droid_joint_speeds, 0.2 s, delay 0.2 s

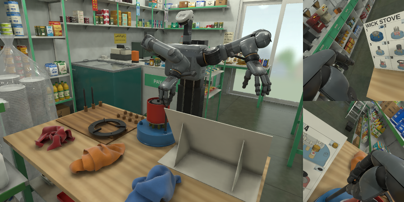R joints 109 9 -94 54 -102 73 -96, 604 176 244, 3 -2 -100, 98 -21 4, 0, tips 17 38 123, 24 56 124, 6 54 124, -14 43 57. L joints 71 139 -74 116 -91 59 -132, 399 522 332, 0 0 -100, -70 -71 0, 96, tips 17 13 122, 29 -106 123, 6 -107 125, -18 -107 121. Torso joints 682. Camera 1417 636 579, -78 -53 -33, -57 82 2

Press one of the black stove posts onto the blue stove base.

[-0.05, -0.03, -0.03, -0.03, -0.02, -0.04, 0.01, 1.00, 0.000, 0.000, 0.000, 0.000, 0.000, 0.000, 0.000, 0.000, 0.000, 0.000, 0.000, 0.000, -0.01, -0.03, 0.00, -0.02, -0.01, 0.01, 0.01, 0.00, 0.000, 0.000, 0.000, 0.000, 0.000, 0.000, 0.000, 0.000, 0.000, 0.000, 0.000, 0.000, 0.000]
